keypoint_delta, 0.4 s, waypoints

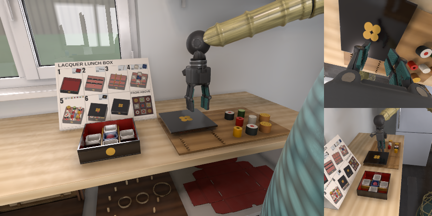R 134 253 672, 2 100 -8, 97 0 26, 50. Base. Camera 356, -1 36 93, 100 3 0

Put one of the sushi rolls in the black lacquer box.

R596503534501499494501499494
